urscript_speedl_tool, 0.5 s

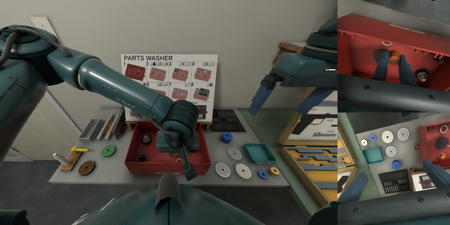R 268 180 212, 0 100 0, -100 0 0, 110. L 23 368 198, -1 98 18, -100 -1 0, 21. Base. Head 0 42. Camera 477, 0 67 74, 100 0 0

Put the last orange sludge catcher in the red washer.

speedl(in_tool([0.000, 0.000, 0.000, 0.00, 0.00, 0.00]), a=5) # right
rq_move(0) # right
speedl(in_tool([0.013, -0.027, 0.075, 0.01, 0.00, 0.01]), a=5) # left
rq_move(255) # left
set_base([0.000, 0.000, 0.000])
set_head([0.00, 0.00])
